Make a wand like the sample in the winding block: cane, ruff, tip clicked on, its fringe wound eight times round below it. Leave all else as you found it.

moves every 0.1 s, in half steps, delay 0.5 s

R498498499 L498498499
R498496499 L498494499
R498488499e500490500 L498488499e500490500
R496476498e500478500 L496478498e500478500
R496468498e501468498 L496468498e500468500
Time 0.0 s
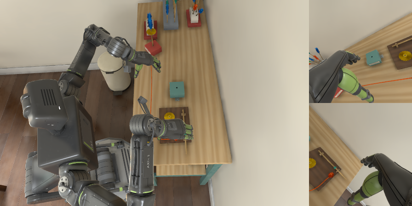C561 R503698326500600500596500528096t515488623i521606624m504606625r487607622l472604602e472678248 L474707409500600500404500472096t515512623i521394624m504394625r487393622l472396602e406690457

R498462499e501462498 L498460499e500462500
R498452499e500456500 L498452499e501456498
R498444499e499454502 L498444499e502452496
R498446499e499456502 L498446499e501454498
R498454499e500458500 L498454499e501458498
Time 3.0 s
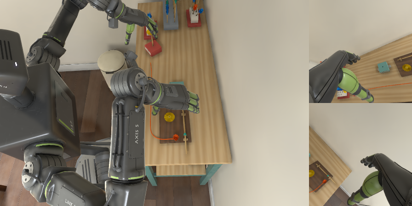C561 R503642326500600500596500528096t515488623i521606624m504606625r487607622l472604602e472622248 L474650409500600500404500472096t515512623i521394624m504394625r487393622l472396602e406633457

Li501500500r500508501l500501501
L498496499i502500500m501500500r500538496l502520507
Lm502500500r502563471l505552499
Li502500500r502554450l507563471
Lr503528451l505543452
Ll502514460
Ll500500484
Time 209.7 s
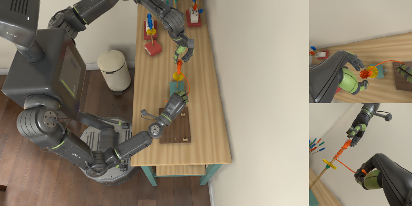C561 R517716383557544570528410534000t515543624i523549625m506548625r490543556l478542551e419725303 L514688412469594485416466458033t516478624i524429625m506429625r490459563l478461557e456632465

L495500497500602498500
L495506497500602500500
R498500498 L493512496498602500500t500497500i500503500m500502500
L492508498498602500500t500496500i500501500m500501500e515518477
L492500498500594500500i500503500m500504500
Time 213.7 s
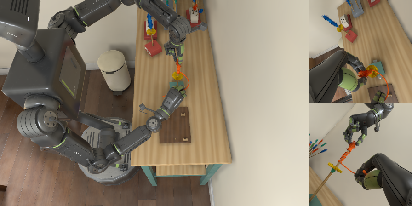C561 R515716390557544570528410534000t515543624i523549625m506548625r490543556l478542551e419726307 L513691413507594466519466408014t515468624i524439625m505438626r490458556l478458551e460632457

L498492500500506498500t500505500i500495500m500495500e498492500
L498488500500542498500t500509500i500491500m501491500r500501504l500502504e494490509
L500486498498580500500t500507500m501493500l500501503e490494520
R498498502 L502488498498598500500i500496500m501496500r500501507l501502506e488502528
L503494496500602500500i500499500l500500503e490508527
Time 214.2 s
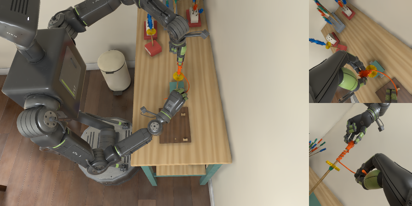C561 R516717387557544570528410534000t515543624i523549625m506548625r490543556l478542551e419726306 L514690412495594466489466407016t515469624i524438625m505437626r490458556l478458551e459632458

L501498496500602500500r500501504l500500503
R500500500 L499498494498600500500r500500502l500500502
L499498494498600500500r500500502e494516519
L497498493500602500500r500500502
R496498497 L497498495500602500500l500500501
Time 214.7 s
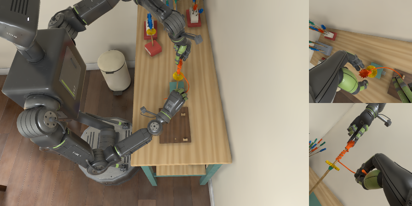C561 R516717387557544570528410534000t515543624i523549625m506548625r490543556l478542551e419726306 L514688412477594474438466430034t515477624i524429625m506428626r490459562l478460555e457631462

L497498495498602500500
L495498495498602500500e507520497
L493498494498602498500l501501501
R498500500 L493504494500600498500
L493512496500602500500t500497501i500503500m500504500
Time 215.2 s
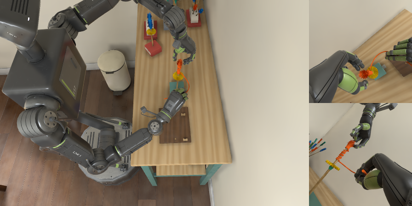C561 R516717387557544570528410534000t515543624i523549625m506548625r490543556l478542551e419726306 L514688411465594501406465502034t515478624i524429625m506428626r490460565l478460558e455635468

L492508498500602500500t500496500i500502500m500503499r500500499e518520473
L492502500500594500500t500497500i500504500m500505500r499500500e513510474
L494500501498560500500t500495500i500505500m500505500e512506480
Li500505500
Lt500496500i500505500m500505500
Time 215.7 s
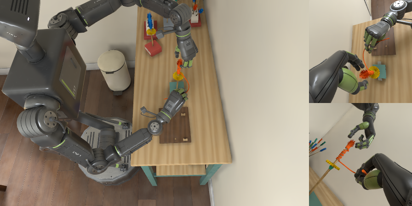C561 R516718387557544570528410534000t515543624i523549625m506548625r490543556l478542551e419726306 L514689411484594530455466583034t515478624i524429625m506428626r490460566l479461559e457641467

R498498502 L495500503t500496500i500505500m500505500r501500500
R494498509 L493500505502488500500t500498500i500502500m500501500
R489496514 L493500507502472500500t500494499i499502499m500502499r500500499
R488496518 L494498507500440498500t501488496i499504498m500505497r500500497l500500498
R492496517 L497498505500412498500t502485495i499506498m500507497l501500497
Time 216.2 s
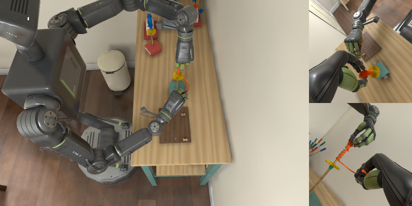C561 R516718387557544570528410534000t515543624i523549625m506548625r490543556l478542551e419726306 L514690411502594534506466594021t515471624i524435625m506435625r489460566l479461560e460645463

R496496511 L499498504500400500500t501489496i499505498r500500497e485478521
R497496505 L502498502500396500500t501488497i499506499r500500497l501499497
L502498502502396500500t501487496i499507498m499509496r500500497
R498496502 L500498502502396500500t501486496r500500497l500500498
R497496504 L499498504500396500500r500500497l500500498e496476497
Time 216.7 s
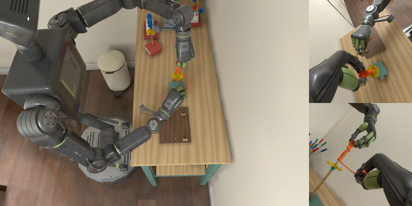C561 R515717389557544570528410534000t515543624i523549625m506548625r490543556l478542551e418726308 L513691413494594534483466592016t515469624i524438625m506437625r490460565l479461559e458644467

R497498504 L499498504500396500500t502485495i499507498m500510496l500500498
R497498504 L497498504502396500500
L495498503502396500500r500499498l500499498
R498496502 L495498503500396500500e509482475
R497496504 L496498501500396500500
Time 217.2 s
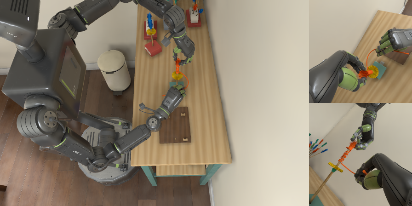C561 R514717392557544570528410534000t515543624i523549625m506548625r490543556l478542551e419726308 L512691413467594511411466529014t515468624i524439625m506437625r490460560l479460555e454639471

L496498501502396500500r499499499l500499499
R497498504 L494498501502398500500e515496466
R497498504 L494498501500398500500
R497498504 L494498501500396500500r500498499e513498468
R497498504 L492498498500396500500
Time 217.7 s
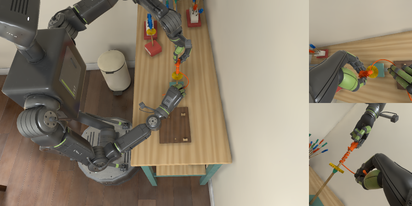C561 R514717393557544570528410534000t515543624i523549625m506548625r490543556l478542551e419726309 L512691414473594479426466442014t515468624i524440625m506437625r490460557l479459552e455633468

L492498498500404500500e512500472
R498496502 L494498499500440500500e506494481
hold
L498498500500496500500
hold
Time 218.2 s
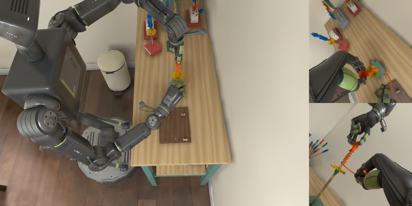C561 R514717394557544570528410534000t515543624i523549625m506548625r490543556l478542551e419726309 L512691414503594466507466406014t515468624i524440625m506437625r490458556l478458551e459632460

hold
hold
hold
hold
L498498498
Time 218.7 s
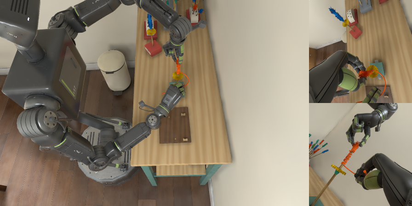C561 R514717394557544570528410534000t515543624i523549625m506548625r490543556l478542551e419726310 L512691414515594470541466415014t515468624i524440625m506437626r490457556l478458551e460631456

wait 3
R501498486 L503498496498548500500
R505498475 L510498492498588500500
R507498475 L510498492500578498500
R506500481 L507498493500548498500t501489497i498505499m500508497
R502498488 L504496493498524500500t499496499i499502499m500503499e500496498
R499498494e504496493 Lt499501500i500499500m500499500
R498498498 L499494496t499503500i501497500m500497500
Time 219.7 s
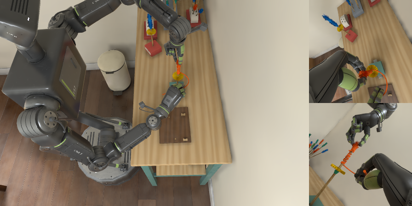C561 R514717392557544569528410534000t515543624i523549625m506548625r490543556l478542551e419726309 L513691413506594466519466408014t515468624i524440625m506437625r490457556l478458551e460631456

L498492498500506498500t499505500i500496500m500495500
L500488498500542500500t499509500i500491499m500491499r500502504l500501504
L502486498498580500500t500507500i499493500m500492499r500501504l500501503
L502490498498598500500m500496499r500502507l501502506e488500528
L500494498500602500500m500500501l500501503e488502526
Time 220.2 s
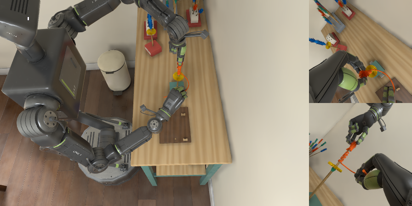C561 R515717389557544570528410534000t515543624i523549625m506548625r490543556l478542551e419726307 L514691412496594466489466407016t516469624i524438625m506437626r490457556l478458551e459631457

R498500500 L501496496500602500500m500501500r500500504l500500503
L499498494498600500500m500501500r500500502l500500502
L497498493498600500500r500500502e494514521
L499498496500602500500
L497498495500602500500r500500502l501500501
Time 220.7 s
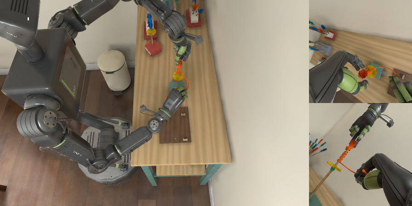C561 R515717389557544570528410534000t515543624i523549625m506548625r490543556l478542551e419726307 L514688411477594474438466429034t515477624i524429625m506427625r490459561l478460556e457631462

L495500495498600500500
L495498495498602500500e506524499
L495498495500602500500
L493504494500602500500
L493512496498602500500t500497500i500503500m500503500e511524484
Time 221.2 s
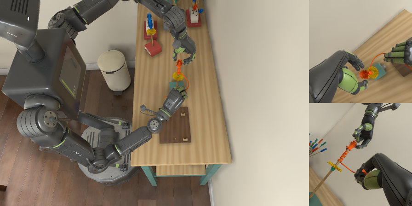C561 R515717389557544570528410534000t515543624i523549625m506548625r490543556l478542551e419726307 L514688411466594504407465511034t515478624i524429625m506428625r490460565l478460558e455634468

L492508498498602500500t500496500i500502500m500502500r500500499e513518478
L492500498498594498500i500504500m500504500r500501500e518514471
L494500501500558498500t500491500i500505500m500509500
L496500501500522500500i500505500m500504500
L498500502t500497500i500505500m500505500
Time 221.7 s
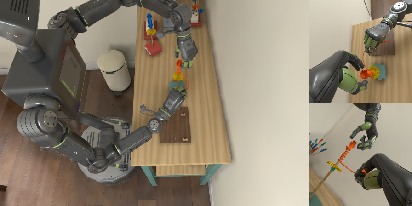C561 R515717389557544570528410534000t515543624i523549625m506548625r490543556l478542551e419726307 L514689411483594530456465583034t515478624i524429625m506428625r490459566l479460559e457641467

R498498502 L496500501500498500500t500498500i500505500m500503500r500499500
R494498507 L493500505500488500500i500501500m500502500
R491498514 L492498509502472500500t501493498i500501499m500502499r500500498l500500498
R490496518 L494498507502440500500t501489496i499502498m500503498r500500497
R490496516 L497498505500412498500i499503499m500504498l501500497e487486526
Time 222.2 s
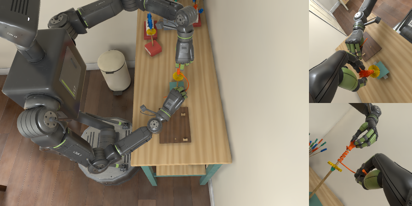C561 R515717389557544570528410534000t515543624i523549625m506548625r490543556l478542551e419726307 L514690411502594534506466594018t515468624i524435625m506436625r490460566l479460559e460644463

R494496511 L499498504500400498500t501490497i499504499m500506498r500500497
L501498504500396500500t501490497i499505499m500507497r500500497l501500498
R498498502 L502498502500396500500t501488497i499506498m500508497r500500497l500500498e493476507
R498498502 L502498502502396500500t501487496i499506498r500500497l500500498
R498496502 L500498502502396500500t501486496i499506498m500509497r500500497l500500498
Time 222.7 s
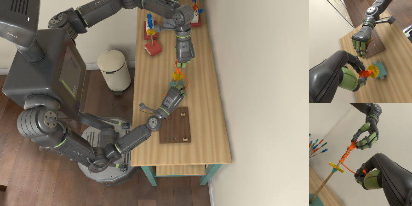C561 R514717392557544570528410534000t515543624i523549625m506548625r490543556l478542551e419726308 L513691413491594533475466590015t516467623i524437625m506437625r490460564l479460557e458644467

R498496502 L498498502500396500500l500499498e500476490
R497496504 L497498504500396500500
R497498504 L497500504502396500500r500499498l500499498
R497498504 L495500503502396500500e512484472
R498498502 L495500503500396500500
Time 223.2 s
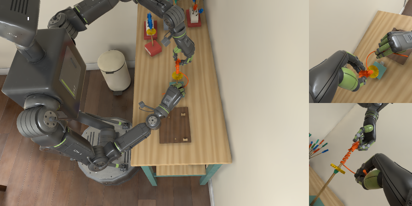C561 R514717394557544570528410534000t515543624i523549625m506548625r490543556l478542551e419726309 L512691413468594511411466530014t516467623i523438625m506437625r490460560l479460554e454638471

R498498502 L496500501500396500500r499499499l500499499
R497498504 L494500501500396502500e513494466
R497498504 L492500500500396502500
R498496502 L492500500500396500500r500498499
R497496504 L492500498500396500500
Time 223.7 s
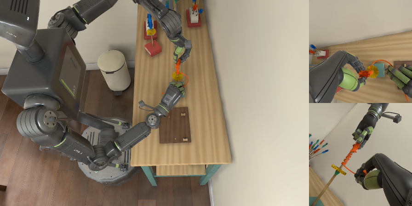C561 R513717395557544570528410534000t515543624i523549625m506548625r490543556l478542551e419726310 L512690413474594479426466442014t516467624i523438625m506437625r491459557l479459551e455633467

L493500496500404500500e512502472
R498498502 L495500497500440500500
hold
hold
hold
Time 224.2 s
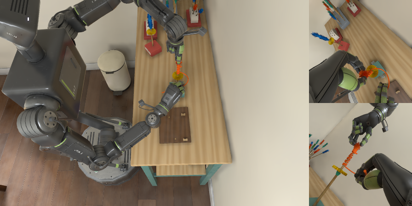C561 R513717396557544570528410534000t515543624i523549625m506548625r490543556l478542551e420726310 L512690414503594466507466406014t516467624i523438625m506437625r490458556l478458551e458631459

R498498498 L502500498498544500500
R499498494 L507500497498588500500
R500498492 L507500497498604500500e488498526
R500498492 L505500497498608502500
R499498494 L505498497498608500500
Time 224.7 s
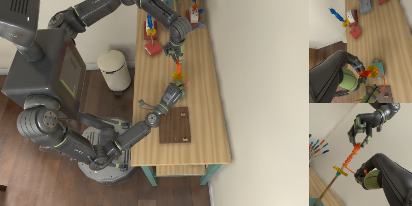C561 R513717396557544570528410534000t515543624i523549625m506548625r490543556l478542551e420726310 L512690413515594470541466415014t516467624i523438625m506437625r490457556l478458551e460631456

R499498494 L505498495498606500500e488504528
R500498492 L504500493498606500500
R500498492 L502498492498604500500
L500498492498604500500
L500498492498598500500t499490497i500504499m500507497e494514517
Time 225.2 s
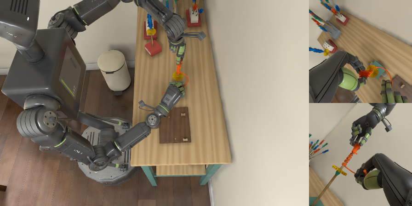C561 R513717395557544570528410534000t515543624i523549625m506548625r490543556l478542551e419726310 L513691413487594469466466412014t516467624i523438625m506438625r490457556l478458551e458631461

L499498494498560500500t500497499i500501500m500502499
L498496498498520500500t500501500i500499500m500499500
Lt500504500i499497500m500497500
L496494497500500500500t500505500i500495500m500494500
L496488499t500514500i500487500m500486500r500502504l500502504
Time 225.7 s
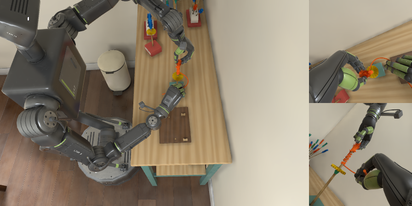C561 R514717393557544570528410534000t515543624i523549625m506548625r490543556l478542551e419726309 L513690413467594490410465472014t516467624i523438625m506438625r490457556l478458551e455635468

L498480500t499512501i500489501m500489500r500501504l500501503
L498474500i500493500r500502507l501502506
L498466498i500498500l500501503
L498462498r500500504l500500503
L498462500t500501500r500500502l500500502
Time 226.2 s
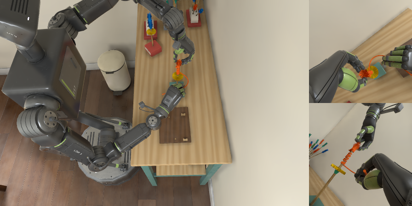C561 R514717393557544570528410534000t515543624i523549625m506548625r490543556l478542551e419726309 L513690412465594499406465498023t516471624i524434625m506433625r490457556l478458551e455635469

L498468500r500500502
L498476500r500500502
Lr500500502l500500501
hold
hold
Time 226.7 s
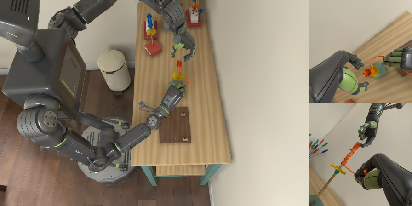C561 R514717393557544570528410534000t515543624i523549625m506548625r490543556l478542551e419726309 L513682412466594499406466498043t515482625i524424625m506424625r490459564l478460557e454632468

Rt502511495i499495498m500496497l500500501 Ll501500501
Rt501495499i501510501m501510500r500500503
Rt500477501i503523501m501523501r500497505l501499504 Ll501501501
Rt500471502i501527501m501527502r500498505l501498505
Rt499476501i499517499m500521500
Ri499511499m499512499r500500502
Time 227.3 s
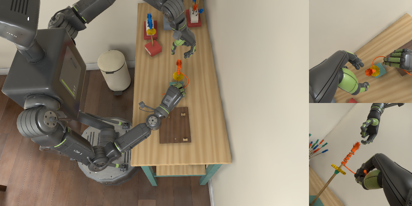C561 R514717393557544570528410534000t515543624i523550625m506548625r490543556l478542551e419726309 L513678412465594499406465498044t515483625i524424625m506424625r490459566l478460559e454631468

Rm499505499r500500502l500500502
Rr500500502
Ri500501500r500500502l500500502
Rr500500502
R496498497t500497500i500503500m500503500r500500502
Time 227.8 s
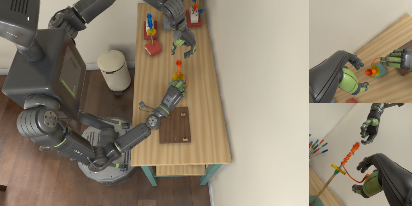C561 R514717393557544570528410534044t515516625i524575626m507576626r490541562l478540556e419726309 L513678412465594499406465498044t515483625i524424625m506424625r490459566l479461560e454631468

R495496495l501500501
R493494493
R491492492
R490492490l500499500
R490492490
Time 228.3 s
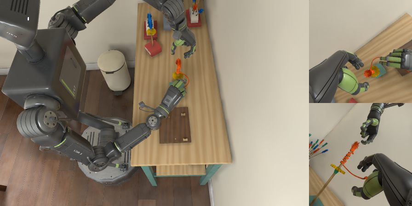C561 R514717393557544570528410534050t515514624i524579625m506579625r490540565l478540558e419726309 L513678412465594499406465498044t515483625i524424625m506424625r490459566l479461560e454631468

R491492492
R493494493
hold
hold
hold
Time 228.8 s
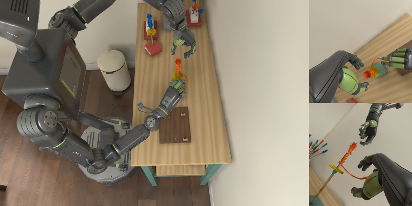C561 R512716392557544569528410534056t515512624i524582625m506582625r490541566l479540559e418726306 L513678412465594499406465498044t515483625i524424625m506424625r490459566l479461560e454631468

R496496499t500499500i500501500m500501500 L496496499t500501500i500499500m500499500
R493494494t500498500i500502500m500502500 L496492499t500503500i500497500m500497500
R490492490 L491486502i500497500
R487490485 L480480508
R482484478 L468478518
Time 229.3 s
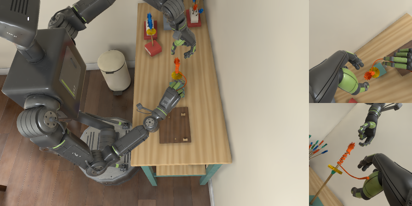C561 R511715390557544570528410534056t515511624i524582625m506582625r490540566l479539559e418726304 L513678412465594499406465498044t515483625i524424625m506424625r490459566l479461560e454631468

R475480472 L451478529e470486539
R472478470 L437478536
R471476463e490482447 L428480540
R472474456e487480442 L426484542
R470472445e480478441 L433486539
